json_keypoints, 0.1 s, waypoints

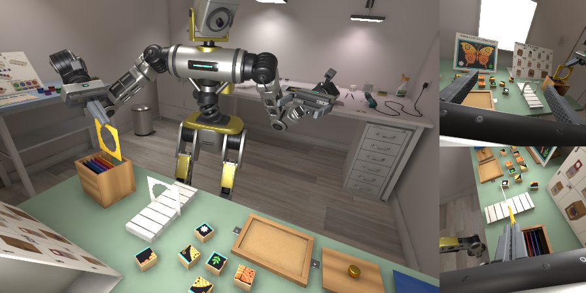R 447 -182 250, 26 70 -66, 94 -35 0, 1. L 261 350 300, 86 -51 -7, -51 -86 3, 110. Base. Camera 943 281 501, -86 -21 -47, -26 97 5
{"right": {"points": [415.5, -266.4, 330.0, 437.0, -178.7, 250.3, 457.1, -186.2, 250.3]}, "left": {"points": [158.4, 411.3, 308.5, 228.3, 294.3, 302.0, 294.4, 406.1, 298.4]}, "base": [0.0, 0.0, 0.000]}

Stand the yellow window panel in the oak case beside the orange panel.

{"right": {"points": [409.5, -275.1, 320.5, 431.5, -187.7, 240.5, 450.6, -194.9, 240.5]}, "left": {"points": [158.4, 411.1, 308.4, 228.3, 294.1, 301.9, 294.4, 406.0, 298.2]}, "base": [-0.1, 0.1, 0.000]}
